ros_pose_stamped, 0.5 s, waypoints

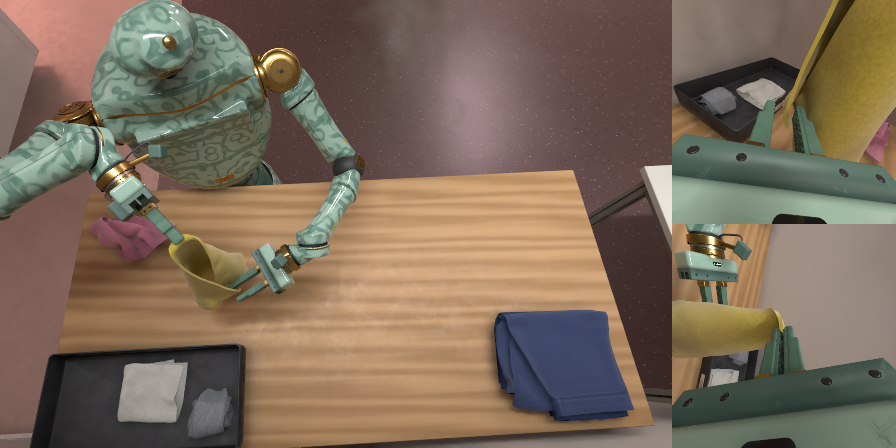R 480 -67 456, 80 38 -46, 41 20 89, 3. L 552 -25 220, 18 -96 -19, -98 -19 0, 24. Base. Camera 798 130 1108, -34 13 -93, 35 94 0
right_pose: {position: {x: 0.4800, y: -0.0666, z: 0.4556}, orientation: {x: 0.457, y: 0.721, z: 0.440, w: 0.279}}
right_gripper: {position: 0.0030}
left_pose: {position: {x: 0.5518, y: -0.0248, z: 0.2199}, orientation: {x: 0.596, y: -0.492, z: 0.488, w: 0.406}}
left_gripper: {position: 0.0237}
base: {forward: 0.0000, left: 0.0000, turn_left: 0.000}

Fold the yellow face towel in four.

right_pose: {position: {x: 0.4799, y: -0.0664, z: 0.4557}, orientation: {x: 0.458, y: 0.721, z: 0.440, w: 0.278}}
right_gripper: {position: 0.0005}
left_pose: {position: {x: 0.5530, y: -0.0294, z: 0.2186}, orientation: {x: 0.596, y: -0.492, z: 0.489, w: 0.405}}
